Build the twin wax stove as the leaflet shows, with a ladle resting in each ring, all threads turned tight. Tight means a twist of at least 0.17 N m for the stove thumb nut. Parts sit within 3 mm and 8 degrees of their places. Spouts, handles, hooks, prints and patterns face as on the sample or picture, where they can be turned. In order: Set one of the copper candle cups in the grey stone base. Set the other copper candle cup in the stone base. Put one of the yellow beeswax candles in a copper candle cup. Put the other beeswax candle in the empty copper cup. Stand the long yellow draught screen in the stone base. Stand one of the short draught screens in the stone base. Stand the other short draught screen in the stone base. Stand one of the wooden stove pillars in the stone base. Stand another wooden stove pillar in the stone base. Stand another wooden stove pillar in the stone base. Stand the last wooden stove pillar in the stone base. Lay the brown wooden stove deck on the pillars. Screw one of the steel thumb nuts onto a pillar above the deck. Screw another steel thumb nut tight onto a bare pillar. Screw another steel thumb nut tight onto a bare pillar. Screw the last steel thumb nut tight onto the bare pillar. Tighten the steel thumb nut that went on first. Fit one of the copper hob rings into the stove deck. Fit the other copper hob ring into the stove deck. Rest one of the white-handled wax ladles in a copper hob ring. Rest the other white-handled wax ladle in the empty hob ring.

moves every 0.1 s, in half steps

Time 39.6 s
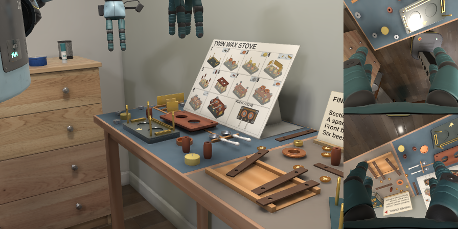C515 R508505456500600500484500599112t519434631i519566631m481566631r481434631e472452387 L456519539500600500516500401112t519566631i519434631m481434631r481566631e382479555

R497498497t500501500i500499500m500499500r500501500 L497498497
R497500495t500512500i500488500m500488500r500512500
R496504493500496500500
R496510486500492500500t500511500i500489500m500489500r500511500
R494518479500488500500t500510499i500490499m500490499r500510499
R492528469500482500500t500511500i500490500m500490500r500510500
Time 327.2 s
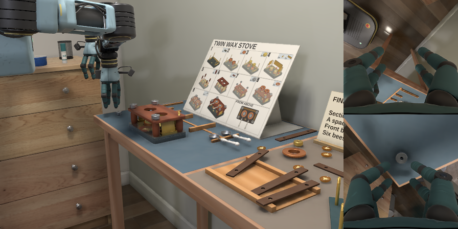C515 R442574573499600499501499400034t518475631i519525631m481525631r481475631e464501502 L418554621500600500540500592059t518538631i519463631m481462631r481538631e343488620

hold
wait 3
R499498496
R500496494
hold
hold
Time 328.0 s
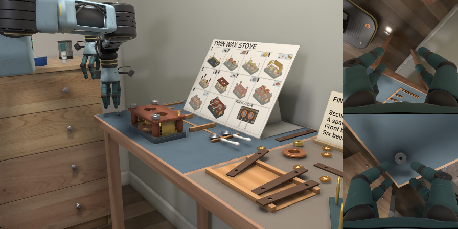C515 R442574573499600500501500400034t518475631i519525631m481525631r481475631e464501501 L418554621500600500540500592059t518538631i519463631m481462631r481538631e343488620

hold
hold
R501516498e498518501 Le500514500
R503532497501500498500
R503544497
R501538498
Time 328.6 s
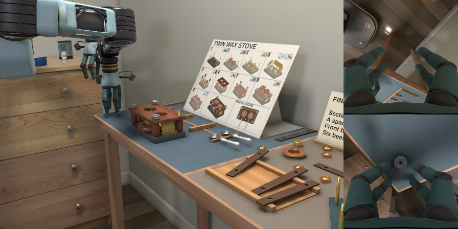C515 R443578573500600500501500400034t518475631i519525631m481525631r481475631e464504501 L418554621500600500540500592059t518538631i519463631m481462631r481538631e342490620

R499526496
R499512496
hold
Rt500506500i500494500m500494500r500506500
Rt500503500i500498500m500498500r500503500
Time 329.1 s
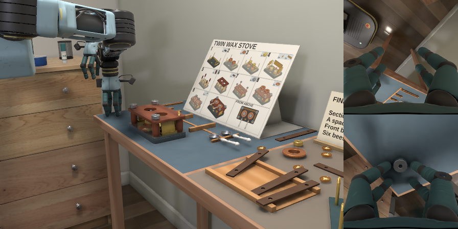C515 R443582573500600500501500400030t518477631i519523631m481523631r481477631e464505501 L418554621500600500540500592059t518538631i519463631m481462631r481538631e342490620

Rt500507498i500489497m500490497r500511497
Rt500505500i500495500m500495500r500505500
Rr500505500
Rt500498501i500503501m500498501r500503501
Rm500497501r500503501
Rt500505498i500493498m500495498r500505498
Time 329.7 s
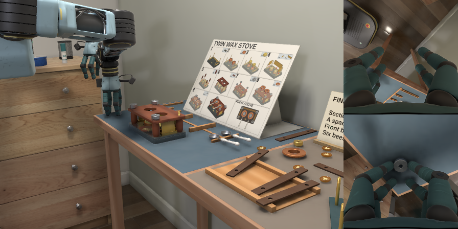C515 R443581573500600500501500400025t518480631i519521631m481517631r481484631e464505501 L418554621500600500540500592059t518538631i519463631m481462631r481538631e342490620

Rt500512496i500483494m500486495r500513494
Rt500518494i500475490m500479490r500521490
Rt500516494i500476490r500518491
Rt500516494i500475489
hold
hold
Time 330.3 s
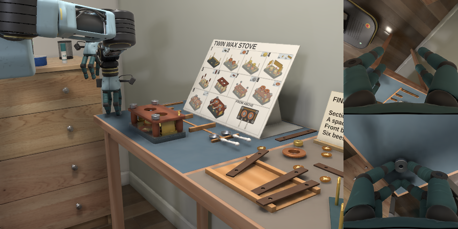C515 R443582573500600500501500400018t518483630i519518631m481506627r481495627e464505501 L418554621500600500540500592059t518538631i519463631m481462631r481538631e342490620

R499482498
R499462496500498500500 L501498496
R504428493500494500500 L508498483499502498500
R512402482500486500500 L518498466499506496500
R530392465500470500500 L538498438496512493500
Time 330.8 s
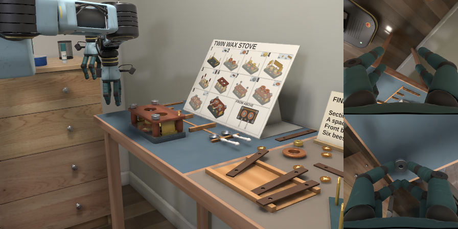C515 R444572572500600500504500400018t518483630i519518631m481506627r481495627e466500500 L420554619501600500541500591059t518538631i519463631m481462631r481538631e343490620

R547400444500450500500 L554498414495516489500
R566428427498434501500 L567498394492520486500
R575456416498424501500 L573498384492522484500e567490503
R578480411498418501500 L574500379490522484500e575490501
R580490411498416501500 L574500379490522484500e578490498
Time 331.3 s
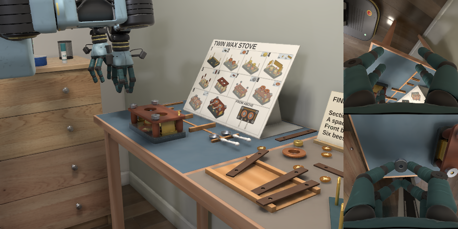C515 R456558558500600501546500411018t518483630i519518631m481506627r481495627e477492485 L433554599509599495553500585059t518538631i519463631m481462631r481538631e355488621

R580494409498416501500 L574500379490522484500e587490492
R580494409498416501500 L574498381490522484500
R580492411500416500500 L574498381488522485500
R580492411499416498500 L574498381488522485500
R578492411499416498500 L576498381486524485500
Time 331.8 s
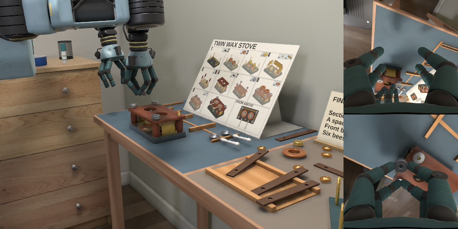C515 R473557540500600501589500454018t518483630i519518631m481506627r481495627e485492465 L449554574517597485565500576059t518538631i519463631m481462631r481538631e373487619

R578492411498416499500 L576498381486524487500
R578492411498416501500 L576498381486522487500
R578494411498416501500 L575500383486522487500e591512453
R578494411500416500500 L575500383486522485500
R578494411499416498500 L575500383486522485500
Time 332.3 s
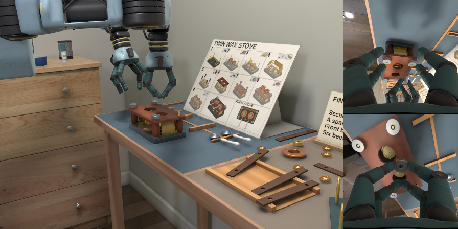C515 R492556520500600501598500518018t518483630i519518631m481506627r481495627e485492446 L467555547522593472578500562059t518538631i519463631m481462631r481538631e393489610

R579492413499416498500 L575498383484522488500
R577492414498416499500 L575500385484522488500
R576498418498420499500 L568510397485520489500
R567504425498426499500 L558522413489516490500
R548518446500446500500 L537532443492510494500
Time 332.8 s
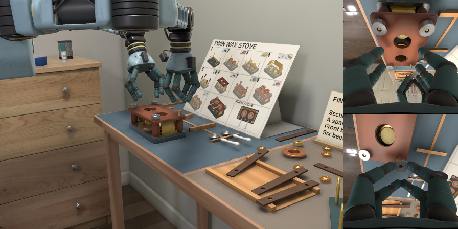C515 R506555504500600500576500565018t518483630i519518631m481506627r481495627e482492432 L480556527523589460586501551059t518538631i519463631m481462631r481538631e408496596

R527528468500468500500 L518536473
R509526487 L503532495
L499526502
R496504501499498498500 L496522501
L498520499
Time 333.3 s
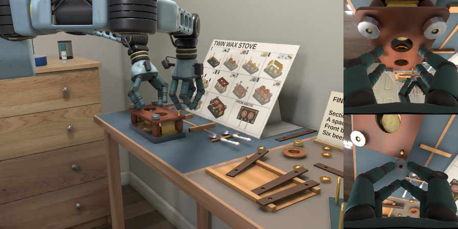C515 R510559500500600500566500575018t518483630i519518631m481506627r481495627e482494429 L483563523523588458587500549059t518538631i519462631m481462631r481538631e410500593

L499520496
L499522498
L499524498i500499500
hold
hold
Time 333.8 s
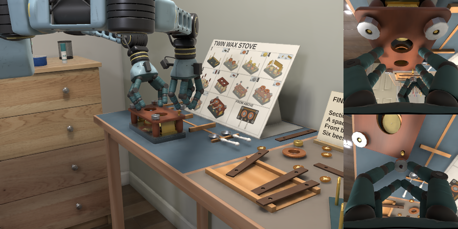C515 R510559500501600500566499575018t518483630i519518631m481506627r481495627e482494429 L483563523524588459587500550060t518538631i519462630m481462631r481538631e411501592

hold
Lt501500500
hold
R501500504 Li500499502
Re502492506 Le499514498
Lt501500501
hold
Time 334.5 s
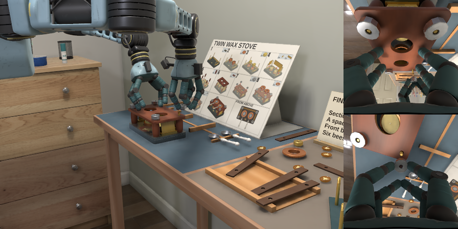C515 R510559501501600500566499575018t518483630i519518631m481506627r481495627e482493430 L483563523523588459587500549060t518538630i519462630m481462631r481538631e411501592

R500498500 Li500499502
hold
Lt502500501i500499502
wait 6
Li500498502
hold
hold
Li500498501
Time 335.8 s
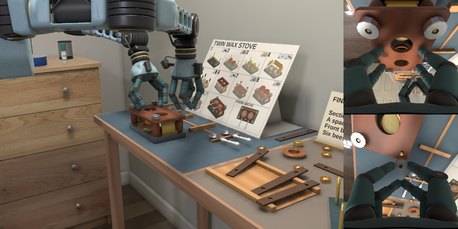C515 R510559500501600500566499575018t518483630i519518631m481506627r481495627e482493430 L483563523523588459587500549060t519538631i519462632m481462631r481538631e411501592

hold
R495502505
R490504511
R486508516
R486510516
R489514513 Lt501501500
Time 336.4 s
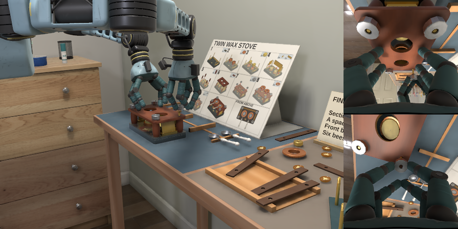C515 R508561503501600500566499575018t518483630i519518631m481506627r481495627e482493431 L483563523523588459587500549060t519538631i519462631m481462631r481538631e411501592

R495516505
R499518502
R500518500
hold
hold
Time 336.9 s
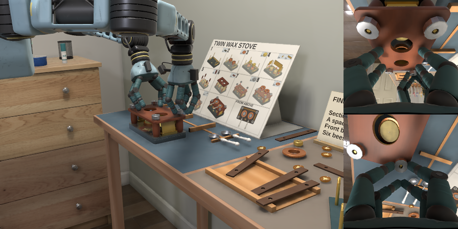C515 R507564503501600500566499575018t518483630i519518631m481506627r481495627e483494432 L483563523523588459587500549060t519538631i519462631m481462631r481538631e411501592

R500502500 L498524501499500498500
hold
Li500498501
hold
R498500501498508501500 Lt500501501
R498500499499528502500
R493500496499558502500 Li500498501
R488500493500594500500
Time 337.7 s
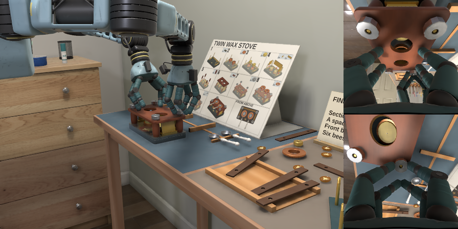C515 R507564503500600500575500566018t518483630i519518631m481506627r481495627e483495432 L483563523523588459587500550060t518538631i519462631m481462631r481538631e411501592

R482500494500622500500 Li500498500
R478500495500638500500 Lt501502500
R477500500500644500500e498498494
R477500506498644501500e499498498 Li500499501
R478500510498644501500e503494505
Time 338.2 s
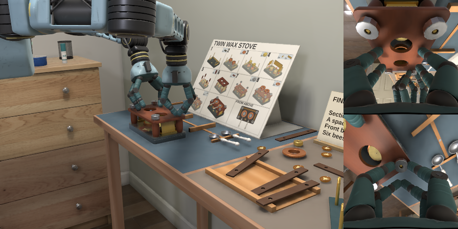C515 R503564502500600500598500478018t518484630i519518631m481506627r481495627e482495430 L483563523524588459587500549060t518537631i519461630m481462631r481538631e411501592

R481502515500646500500 Lt501503501e501508498
R484502519500646500500
R487500522500646500500
R492500523500644500500 Li500499502
R496500524500644500500t500514495i500474488
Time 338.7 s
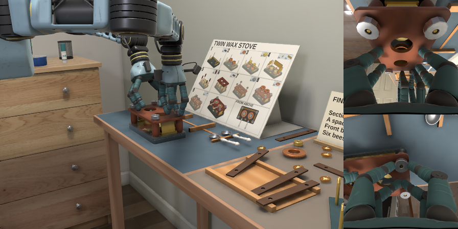C515 R500564505500600500530500405018t518484630i519518631m481506627r481495627e483495432 L483563523524588459587500549060t519538631i519462630m481462631r481538631e411500592

R500502525500644500500
R504502524500646500500
R510502522500646500500e506500523
R514502521500646500500e506496521
R517502516500644500500
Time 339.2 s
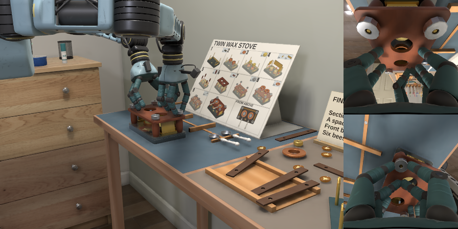C515 R501564509500600500433499426018t518484630i519518631m481506627r481495627e484495437 L483563523523588459587500549060t519538631i519462631m481462631r481538631e411500592

R520502513500644500500
R521502509500644500500
R522502505500646500500
R522502498500646500500
R521502494500646500500
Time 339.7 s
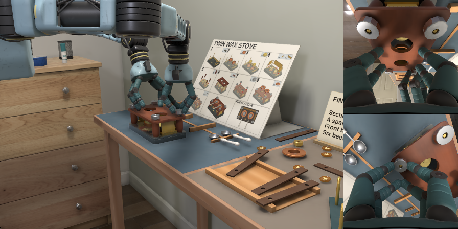C515 R505564511500600500402500521018t518483631i519517631m481506627r481495627e484496439 L483563523524588459587500549060t519538631i519462631m481462631r481538631e411500592

R520502489498646501500e498500494
R517502485498646501500e498498492
R514502484498636501500e497498488
R511502485499614498500e496500486
R505502488500584500500e497500488
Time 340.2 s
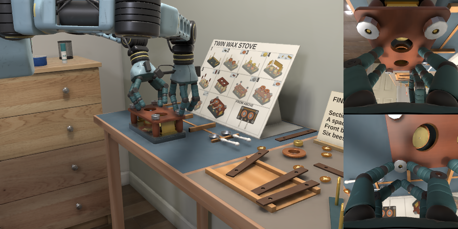C515 R508564508500600500464500593018t518483631i519517631m481506627r481495627e484496437 L483563523524588459587500549060t519538631i519462631m481462631r481538631e411500592

R502502493500548500500e498500492
hold
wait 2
Li500498502
hold
hold
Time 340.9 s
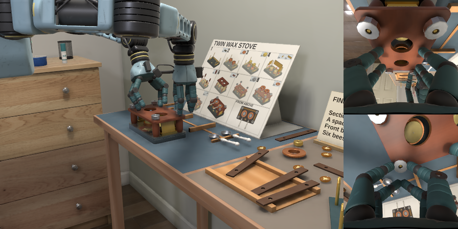C515 R508564507500600500484500599018t518483631i519517631m481506627r481495627e484496436 L483563523523588459587500549060t519538631i519462631m481462631r481538631e411500592

R502500499t501513495i499480491m500490495r500509495
Rt500505498i500492497m500496498r500504498
R502498499t500499500i500501500m500501500r500499500 Li500498501
R501498502500498500500t500497500i500503500m500503500r500497500
R499496504500480500500t500495500i500504500m500505500r500495500
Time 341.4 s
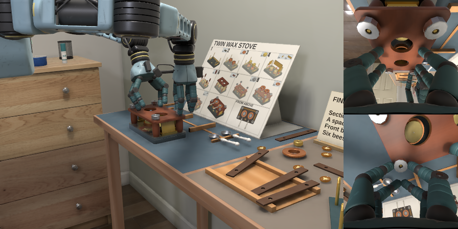C515 R508564507500600500484500599021t518482631i519519631m481507627r481494627e484496436 L483563523523588458587500549060t519538631i519462632m481462631r481538631e411500592

R496496507500454500500t500494500i500506500m500511502r500489502
R493498512500418500500i500504500m500512503r500487503
R490500517500388500500t500498500i500502500m500511503r500488503 Li500497501
R486502518500368500500m500507502
R484502517500360500500t500501500m500505501r500495501e503496510
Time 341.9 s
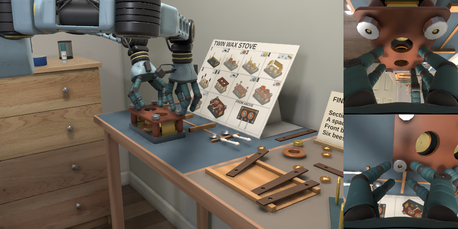C515 R507563509500600500432500574032t518476631i519524631m481521630r481480630e484496438 L483563523523588458587500549060t519538631i519462631m481462631r481538631e411500592

R482502511500358500500r500497501e502496506
R479500508500358500500e501496502 Lt500503500
R478500502501358502500e499498498
R479500497501358502500e500494494
R480502493501358502500 Li500497501
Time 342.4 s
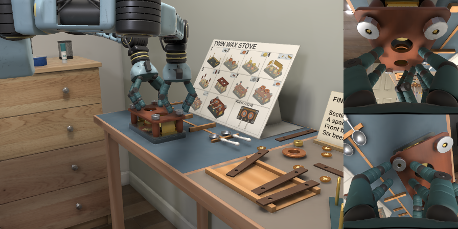C515 R503563511500600500402500480031t518476631i519524631m481523631r481477631e484495438 L483563523523588458587500550060t518538631i519462631m481462631r481538631e411500592

R481502491500360500500
R484500488500360500500 Lt501502500
R487500483500358500500
R491500480500358500500
R494500479501358502500 Lt501502501
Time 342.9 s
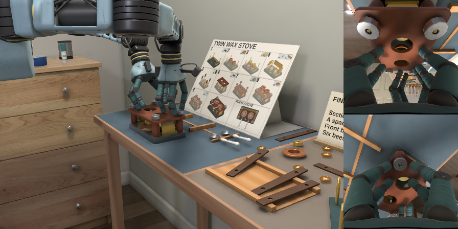C515 R499563508500600500456500410031t518476631i519524631m481523631r481477631e483495434 L483563523523588458587501549060t518538631i519462631m481462631r481538631e411501592

R499502480501358502500e495494481
R505502478501358502500
R509502479500358500500
R513502480500358500500
R517500485500358500500
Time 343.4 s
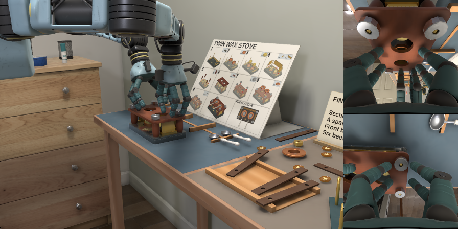C515 R500564503500600500562500421031t518476631i519524631m481523631r481477631e482495431 L483563523523588458587500549060t518538631i519462631m481462631r481538631e411500592

R520500489500358500500
R521500492500358500500e499498496
R522502496500358500500e502492501 Li500496501
R523502500501358502500
R522502505501362502500t500505500i500494500m500495500r500504500
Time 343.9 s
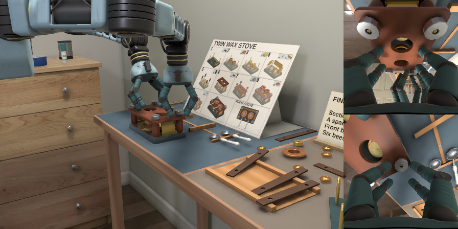C515 R504564501500600500599500512031t518476631i519524631m481523631r481477631e482494430 L483563523524588458587500549060t518538631i519462631m481462631r481538631e411500592

R519500508500382500500i500490500m500491500
R513500509500408500500t500505500i500495500m500494500r500504500
R508502506500444500500t500505500i500501500m500496500r500504500
R503502503500476500500t500502500m500497500r500504500 Li500497501
R498502499500514500500t500499500i500501500r500504501
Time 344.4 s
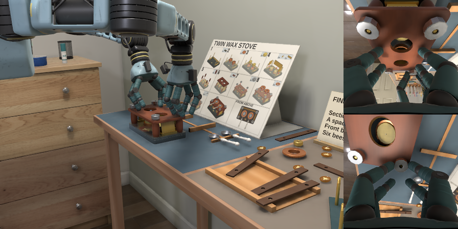C515 R507564503499600500575501567022t518482631i519521631m481516631r481482631e483495432 L483563523524588459587500549060t518538631i519462631m481462631r481538631e411500592

R495502497500546500500t500501499i500498499m500501500r500500501
R488502495500584500500t500508498i500489497m500492497r500508497
R484502494500612500500t500514495i500480492m500484493r500517492
R480500495499632498500t500517493i500475489m500478489r500522489e497496490
R477500500500638500500m500483491
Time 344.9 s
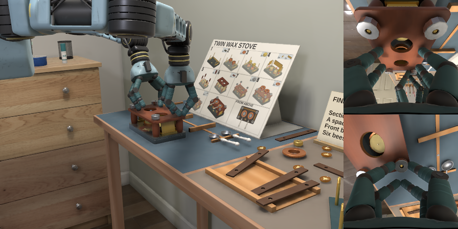C515 R504564502500600500599500515018t518484630i519519631m481505627r481494627e482495430 L483563523524588459587500549060t518538631i519462631m481462631r481538631e411500592

R478500504500642500500t500516494i500475489m500488494r500512494
R479500508500642500500
R481500513498644501500 Li500497502
R484500517498642501500e505496513 Lt501503501
R487500520500642500500
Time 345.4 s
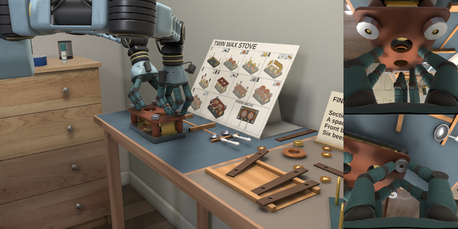C515 R500564503500600500572500431018t518484631i519519631m481505627r481494627e482495431 L483563523524588458587500549060t518538631i519462631m481462631r481538631e411500592

R491500521500642500500
R495500522500642500500
R500500523500644500500
R504502524500642500500 Lt502503500i500497501
R508502523500642500500
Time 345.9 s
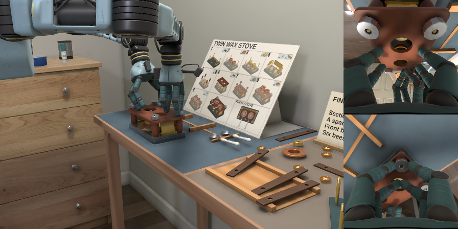C515 R500564508500600500468500405018t518484631i519519631m481505627r481494627e483496434 L483563523523588458587500549060t518538631i519462631m481462631r481538631e411500592

R511500520500642500500e506498521 Lt502504500
R515500517500642500500
R518500514500644500500
R519502509500642500500 Li500498501
R520502505498642501500
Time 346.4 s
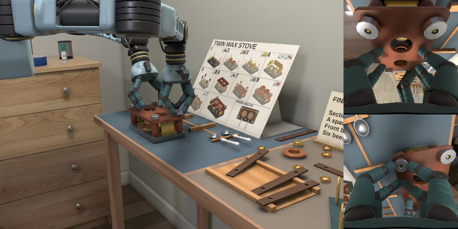C515 R503564510500600500403500478018t518484631i519518631m481505627r481494627e484496438 L483563523523588458587500549060t519538631i519462631m481462631r481538631e411500592

R521502501498642501500 L500524500
R520500497500644500500e500500500
R519500493500644500500e499498496 Lt501504500
R515500488500644500500e497498490
R513502486500638500500e497500488
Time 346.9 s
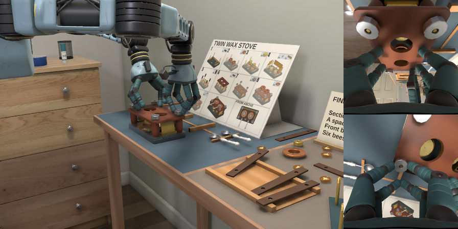C515 R507564509500600500430500572018t518484631i519518631m481505627r481494627e484496438 L483563523523588459587500549060t519538631i519462631m481462631r481538631e411500592

R509502485500618500500e499496490
R505502488500592500500e498498492
R502500493500556500500
R501500498500528500500
hold
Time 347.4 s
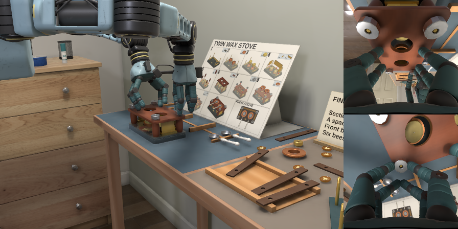C515 R508564507500600500484500599018t518484631i519518631m481505627r481494627e484496436 L482563523523588459587500549060t519538631i519462631m481462631r481538631e411500592

Lt500504501
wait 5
R501500502t500515494i500480492m500490495r500510495
R501498502t500506498i500491497m500496498r500504498
Rt500499500i500501500m500501500r500499500
R501496502500496500500t500497500i500503500m500503500r500497500
R499498504500478500500t500496500i500505500m500505500r500496500
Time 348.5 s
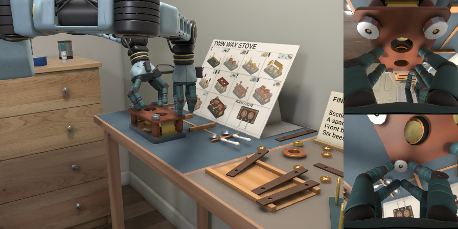C515 R508564507500600500485500599022t518481631i519520631m481507627r481492627e484496436 L483563523523588459587500550060t519538631i519462631m481462631r481538631e411500592

R498498509500454500500t500494500i500507500m500511502r500490502
R495500514500416500500i500504500m500513503r500488503 Lt501503501
R492502517500386500500t500497500i500501500m500512503r500489503
R488502518500366500500m500508502r500492502
R484502517500358500500m500505501
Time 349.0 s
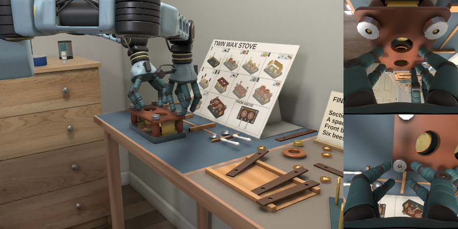C515 R507564509500600500432500574032t518476631i519524631m481520630r481480630e484496438 L483563523524588459587500550060t519538631i519462631m481462631r481538631e411500592

R480500511500356500500t501501500m500503501r500497501
R479500508500356500500e501496504
R478502502501356502500e500496500
R479502497501356502500e499496498 Li500497502
R480502493500356500500e497496490 Le501510498
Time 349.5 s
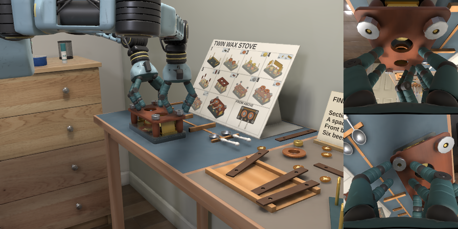C515 R502564511500600500402500479031t519477631i519524631m481523631r481477631e484496438 L483563523524588459587500549060t519538631i519462631m481462631r481538631e411500592

R482500488500356500500
R484500486500356500500
R487500483500356500500
R491502480501356502500 Li500496501
R494502479501356502500
